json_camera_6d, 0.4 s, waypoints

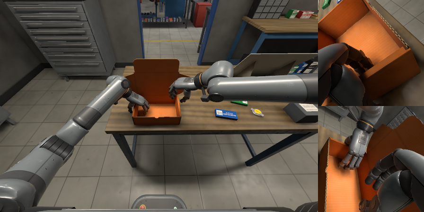R 90 -38 580, -10 55 83, -85 -49 22, 29, tips 17 24 123, 26 69 125, 6 70 125, -15 71 121. L -126 34 728, -11 67 74, -99 -4 -11, 64, tips 17 -6 123, 27 -86 125, 6 -87 124, -16 -88 121. Base. Head 0 49. Camera 1392, 0 -66 -75
{"right": {"position": [0.090, -0.038, 0.580], "rotation": [-0.524, 0.681, -0.511, -0.846, -0.487, 0.218], "gripper": 0.029, "thumb": [0.017, 0.024, 0.123], "index": [0.026, 0.069, 0.125], "middle": [0.006, 0.070, 0.125], "ring": [-0.015, 0.071, 0.121]}, "left": {"position": [-0.126, 0.034, 0.728], "rotation": [0.045, 0.746, -0.665, -0.993, -0.038, -0.111], "gripper": 0.064, "thumb": [0.017, -0.006, 0.123], "index": [0.027, -0.086, 0.125], "middle": [0.006, -0.087, 0.124], "ring": [-0.016, -0.088, 0.121]}, "base": [0.000, 0.000, 0.000], "head": [0.001, 0.850]}

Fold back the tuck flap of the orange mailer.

{"right": {"position": [0.079, -0.065, 0.551], "rotation": [-0.736, 0.524, -0.429, -0.660, -0.696, 0.282], "gripper": 0.030, "thumb": [0.016, 0.024, 0.123], "index": [0.026, 0.070, 0.125], "middle": [0.006, 0.070, 0.124], "ring": [-0.014, 0.071, 0.121]}, "left": {"position": [-0.126, 0.040, 0.733], "rotation": [0.037, 0.746, -0.664, -0.991, -0.056, -0.118], "gripper": 0.067, "thumb": [0.017, -0.006, 0.123], "index": [0.027, -0.090, 0.125], "middle": [0.006, -0.090, 0.125], "ring": [-0.016, -0.088, 0.121]}, "base": [0.000, 0.000, 0.000], "head": [0.002, 0.850]}
